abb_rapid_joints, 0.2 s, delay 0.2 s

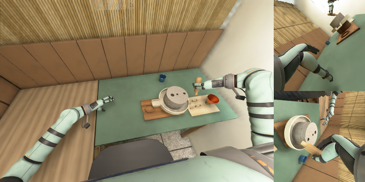R joints -6 45 33 118 124 -102 -65, 368 -401 217, 67 -1 -74, 0 100 -1, 19, tips 13 22 104, 17 54 105, 3 54 105. L joints 9 38 -28 105 100 -37 -49, 418 108 63, 29 -50 -82, -41 71 -58, 81, tips 13 10 103, 18 -89 104, 3 -89 105. Torso joints 316. Base. Camera 96 -14 617, 58 -11 -80, -17 -98 1
T_ROB_R: MoveAbsJ [-5.6,45.4,33.0,118.1,123.6,-101.7,-64.8], vmax, fine, tool0;
T_ROB_R: g_MoveTo 19.2;
T_ROB_R: Set_thumb [13.2,22.3,104.2];
T_ROB_R: Set_index [17.4,54.0,105.0];
T_ROB_R: Set_middle [3.0,54.1,104.7];
T_ROB_L: MoveAbsJ [9.3,38.2,-27.6,104.6,99.8,-36.8,-48.7], vmax, fine, tool0;
T_ROB_L: g_MoveTo 80.6;
T_ROB_L: Set_thumb [12.7,10.3,103.3];
T_ROB_L: Set_index [17.8,-89.0,104.3];
T_ROB_L: Set_middle [3.4,-89.5,105.3];
Set_torso [316.2];
Set_base [0.0,0.0,0.0];

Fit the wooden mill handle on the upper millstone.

T_ROB_R: MoveAbsJ [-6.6,31.0,38.3,127.5,118.1,-97.9,-76.9], vmax, fine, tool0;
T_ROB_R: g_MoveTo 4.7;
T_ROB_R: Set_thumb [15.0,40.9,98.3];
T_ROB_R: Set_index [17.6,42.6,101.4];
T_ROB_R: Set_middle [3.4,47.5,102.1];
T_ROB_L: MoveAbsJ [9.3,38.3,-27.6,104.7,99.7,-36.7,-48.6], vmax, fine, tool0;
T_ROB_L: Set_thumb [12.7,10.2,103.3];
Set_base [0.0,0.1,0.0];
